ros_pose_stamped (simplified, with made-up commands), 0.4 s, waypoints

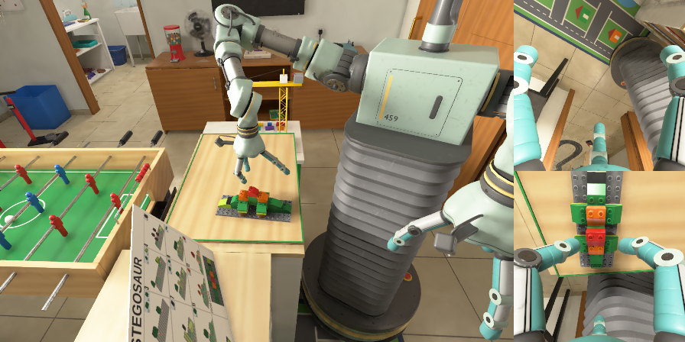R 322 -372 160, 0 0 -100, -100 10 0, 105, tips 0 -34 147, 30 17 147, -98 57 126. L 530 137 340, 0 0 -100, 0 -100 0, 142, tips 0 82 147, 71 -41 147, -71 -41 147. Base. Camera 862 31 708, -64 -45 -62, -54 84 -5
right_pose: {position: {x: 0.3217, y: -0.3719, z: 0.1603}, orientation: {x: -0.672, y: 0.741, z: 0.000, w: 0.000}}
right_gripper: {position: 0.1046}
right_thumb: {thumb_x: 0.0000, thumb_y: -0.0339, thumb_z: 0.1467}
right_index: {index_x: 0.0295, index_y: 0.0170, index_z: 0.1469}
right_middle: {middle_x: -0.0977, middle_y: 0.0566, middle_z: 0.1265}
left_pose: {position: {x: 0.5301, y: 0.1373, z: 0.3398}, orientation: {x: -1.000, y: 0.000, z: -0.001, w: 0.001}}
left_gripper: {position: 0.1421}
left_thumb: {thumb_x: 0.0000, thumb_y: 0.0820, thumb_z: 0.1466}
left_index: {index_x: 0.0711, index_y: -0.0410, index_z: 0.1465}
left_middle: {middle_x: -0.0711, middle_y: -0.0410, middle_z: 0.1465}
base: {forward: 0.0000, left: 0.0000, turn_left: 0.000}

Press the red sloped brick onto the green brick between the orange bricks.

right_pose: {position: {x: 0.2759, y: -0.4042, z: 0.2169}, orientation: {x: -0.672, y: 0.741, z: 0.001, w: -0.001}}
right_gripper: {position: 0.1043}
right_thumb: {thumb_x: 0.0000, thumb_y: -0.0336, thumb_z: 0.1469}
right_index: {index_x: 0.0297, index_y: 0.0169, index_z: 0.1468}
right_middle: {middle_x: -0.0972, middle_y: 0.0567, middle_z: 0.1268}
left_pose: {position: {x: 0.5291, y: 0.1369, z: 0.3403}, orientation: {x: -1.000, y: -0.001, z: -0.002, w: 0.001}}
base: {forward: -0.0001, left: 0.0001, turn_left: 0.000}
